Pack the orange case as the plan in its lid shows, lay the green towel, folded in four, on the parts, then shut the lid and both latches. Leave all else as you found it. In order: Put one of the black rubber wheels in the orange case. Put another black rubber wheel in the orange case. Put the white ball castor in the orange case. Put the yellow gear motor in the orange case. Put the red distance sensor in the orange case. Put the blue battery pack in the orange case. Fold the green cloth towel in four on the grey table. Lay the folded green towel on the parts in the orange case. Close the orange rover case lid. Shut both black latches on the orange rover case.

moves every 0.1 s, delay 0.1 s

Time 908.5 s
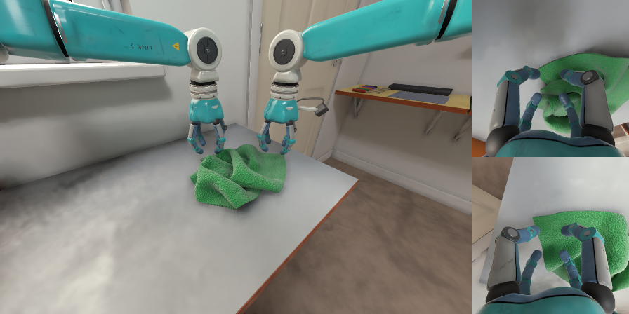C533 R525556346500600500411500455048t500469623i531500623m500531623r469500623e578485299 L480556345500600500573500569043t500528623i529500623m500471623r471500623e426491298 E500533

R502518497500493499500 L504515510500523500500t500497499i496500499m500505499r504500499
R501516497500496500500 L503517506500515500500t500499500i499500500m500501500r502500500
R500511499 L501516502501506500500t500501500
R500505499 L500509500r500500501
R500502499t500505500i496500500m500496500r503500500 L500503499t500496500i496500500m500504500r502500501
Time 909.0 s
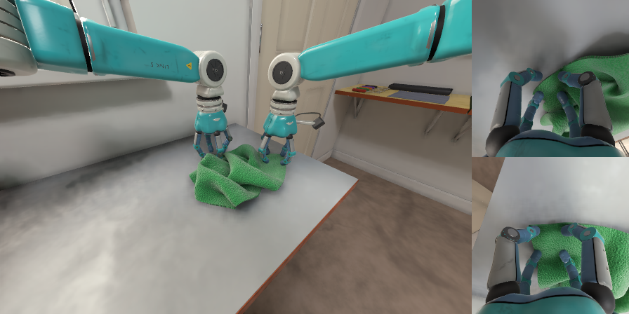C533 R526564346500600500415500448048t500469623i531500623m500530623r469500623e577490298 L482564349500600500588500547037t500525623i526500623m500475623r475500622e433494298 E500533

Rm500495500r504500500 Lm500505500r502500501
Rt500506499i496500500 Lt500495500i495500500m500505500r502500501
Rt500506499i496500500m500496500r504500500 Lt500495500i495500500m500505500r502500501
Rt500505500i496500500m500496500r504500500 Lt500495500i495500500m500505500r502500501
Rt500504500m500496500r504500500 Lt500495500i495500500m500505500r502500501
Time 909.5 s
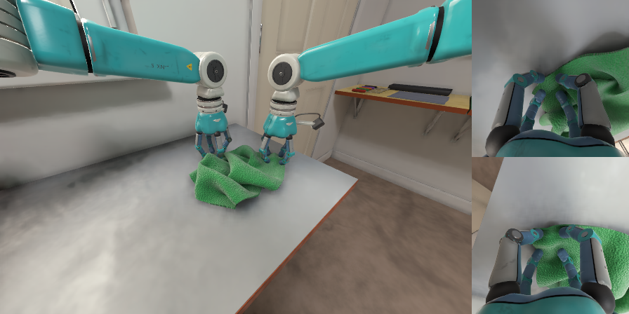C533 R526564346500600500415500448035t500477623i526500623m500525623r474500623e577490298 L482564349501600500588500547025t500519623i520500623m500481623r478500622e433494298 E500533

Rt500504501i496500501m500496501r504500501 Lt500495500i495500500m500505500r502500501
Rt500504500m500496500r504500500 Lt500495500i495500500m500506500r502500501
Rt500505500i496500500m500496500r504500500 Lt500495500i495500500m500506500r502500501
Rt500505500i495500500m500495500r505500500 Lt500495500i495500500m500506499r497500501
Rt500505500i495500500m500495500 Lt500495500i495500500m500506499
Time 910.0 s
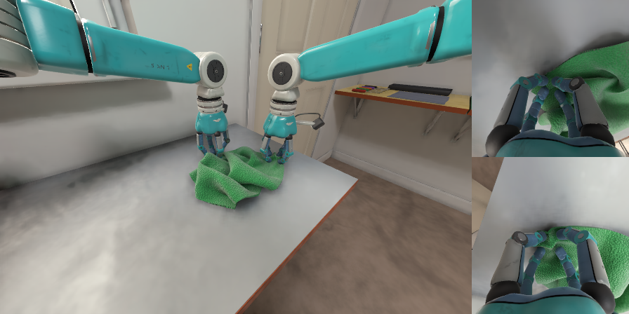C533 R526564346500600500415500448023t500484623i521500623m500520623r479500623e577490298 L482564349501600500588499547010t500511623i513500623m500488624r481500622e433494298 E500533

Rt500505500i496500500m500495500r504500500 Lt500495500i495500500m500506500
Rt500505500i496500500m500495500r505500500 Lt500495500i494500500m500505500
Rt500505500i496500500m500495500 Lt500495500i494500500m500505500
Rt500505500i496500500m500495500r505500500 Lt500495500i493500500m500507502r496500502
Rt500505500i496500500m500495500r505500500 Lt500494499i491500500m500508501
